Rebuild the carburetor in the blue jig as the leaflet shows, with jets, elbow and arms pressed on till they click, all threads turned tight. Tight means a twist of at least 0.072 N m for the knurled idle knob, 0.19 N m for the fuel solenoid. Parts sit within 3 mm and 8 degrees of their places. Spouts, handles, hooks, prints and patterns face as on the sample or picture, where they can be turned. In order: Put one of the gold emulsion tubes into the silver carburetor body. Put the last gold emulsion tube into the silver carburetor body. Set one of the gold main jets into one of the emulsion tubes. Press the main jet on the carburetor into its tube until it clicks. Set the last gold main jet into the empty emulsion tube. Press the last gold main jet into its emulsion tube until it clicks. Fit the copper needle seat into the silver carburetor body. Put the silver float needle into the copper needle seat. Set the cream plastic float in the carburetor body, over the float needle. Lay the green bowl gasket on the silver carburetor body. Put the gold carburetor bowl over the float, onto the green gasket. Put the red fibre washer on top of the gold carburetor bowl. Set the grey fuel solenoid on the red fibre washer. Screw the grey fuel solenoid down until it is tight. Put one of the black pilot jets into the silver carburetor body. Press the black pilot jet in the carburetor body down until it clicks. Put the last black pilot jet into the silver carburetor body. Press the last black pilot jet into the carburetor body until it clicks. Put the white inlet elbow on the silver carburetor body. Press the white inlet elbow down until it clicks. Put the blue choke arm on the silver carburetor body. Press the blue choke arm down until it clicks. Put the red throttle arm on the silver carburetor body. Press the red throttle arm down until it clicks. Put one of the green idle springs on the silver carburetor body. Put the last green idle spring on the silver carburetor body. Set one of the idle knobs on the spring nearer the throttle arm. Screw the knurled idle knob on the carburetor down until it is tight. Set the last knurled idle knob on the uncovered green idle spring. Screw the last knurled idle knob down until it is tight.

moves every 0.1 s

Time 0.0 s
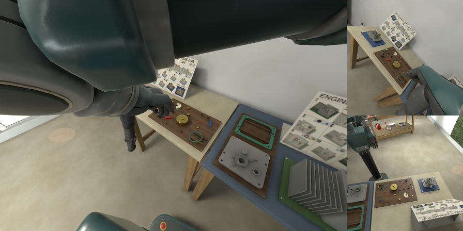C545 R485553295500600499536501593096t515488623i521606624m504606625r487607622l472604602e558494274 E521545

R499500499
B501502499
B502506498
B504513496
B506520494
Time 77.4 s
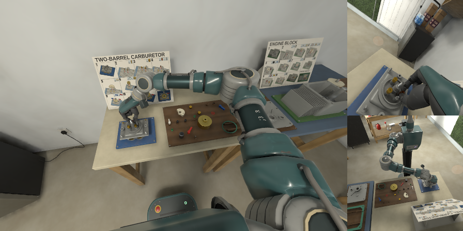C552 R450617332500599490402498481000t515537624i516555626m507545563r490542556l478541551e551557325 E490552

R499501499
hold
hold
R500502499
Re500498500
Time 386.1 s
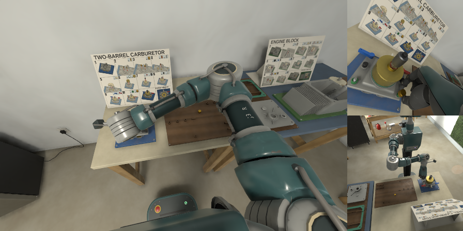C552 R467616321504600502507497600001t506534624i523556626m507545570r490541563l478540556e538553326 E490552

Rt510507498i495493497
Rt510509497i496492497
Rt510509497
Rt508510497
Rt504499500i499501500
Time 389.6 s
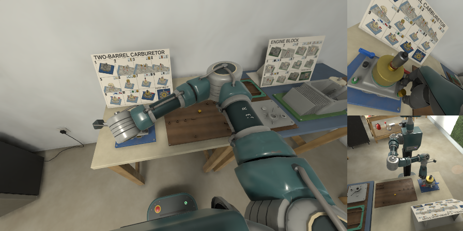C552 R467616320504600502507497600000t504537624i526554626m507545570r490541563l478540556e538554326 E490552

hold
Rt509505499i496494497
Rt509506498i495494497
Rt510507498i495494497
Ri496493497
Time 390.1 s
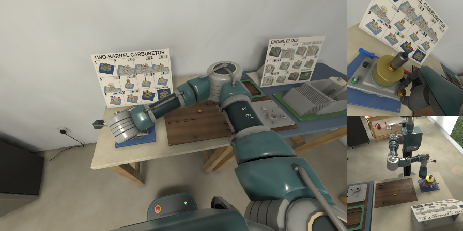C552 R467616320504600502507497600003t509533624i521557626m507545570r490541563l478540556e538554326 E490552

Rt509509497i496492497
Rt508510497
hold
Rt503499500i499501500
Rt502496500i499504500
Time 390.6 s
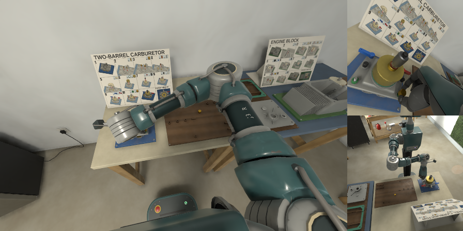C552 R467616320504600502507497600005t515532625i516559626m507545570r490541563l478540556e538554326 E490552

Rt501495500i499504500
Rt496497500i503503500
Rt491501500i509500500
Rt487505500i512496500
Rt489506500i510494500
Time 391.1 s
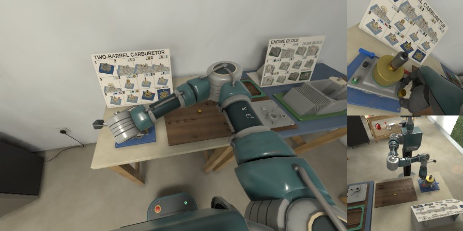C552 R467616320504600502507497600009t507529625i524562626m507545570r490541563l478540556e538554326 E490552

Rt496507499i504493499
Rt504509499i498491498
Rt508510498i494489497
Rt509506499i495493498
hold
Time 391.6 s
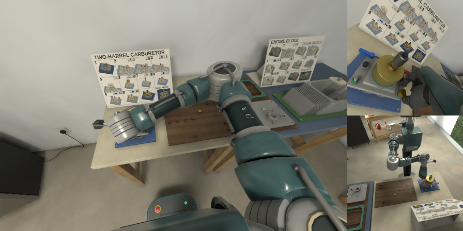C552 R467616320504600502507497600000t505536624i525555626m507545570r490541563l478540556e538554326 E490552

Rt508506499i496494498
Rt508507498i496494497
Rt509507498i496494497
Rt510507498i496493497
Rt510508498i496492497
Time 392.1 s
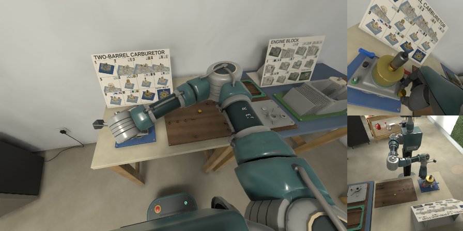C552 R467616320504600502507497600003t509533624i521558626m507545570r490541563l478540556e538554326 E490552

Rt509509497i496491497
Rt508510497
Rt504500500i498501500
Rt502497500i499503500
Rt501495500i499504500
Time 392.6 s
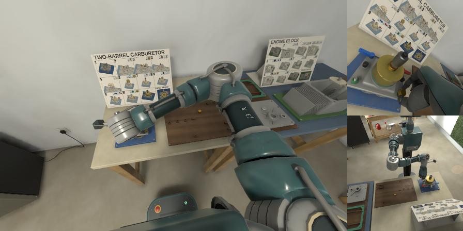C552 R467616320504600502507497600006t516531625i515560626m507545570r490541563l478540556e538554326 E490552

R499500499t498496499i501503499
Rt493499500i507501500
Rt488503500i512497500
Rt487506500i512494500
Rt493507500i506493500
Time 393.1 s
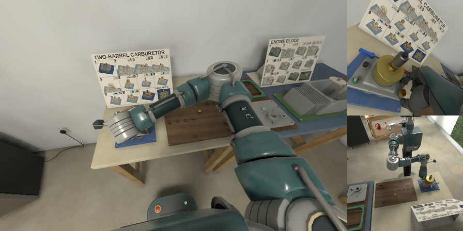C552 R467616320504600502507497600008t505530625i527560626m507545570r490541563l478540556e538554326 E490552

Rt501509500i500492499
Rt507510499i495490498
Rt508510498i494490497
Rt508506499i495494498
Rt508505499
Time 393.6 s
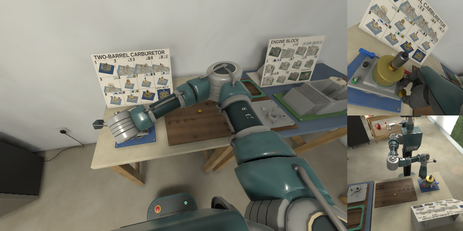C552 R467616320504600502507497600000t505536624i525555626m507545570r490541563l478540556e538554326 E490552

Rt509506499i496494497
Rt509507498i496494497
Rt510508497i496493496
Ri496492497
Rt509509497i496491497
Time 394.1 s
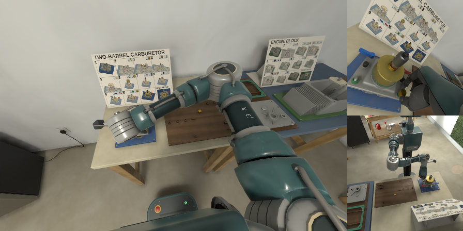C552 R467616320504600502507497600004t511532625i520558626m507545570r490541563l478540556e538554326 E490552

Rt507510497i497491497
hold
Rt501498500i499502500
Rt501495500i500505500
Rt500495500
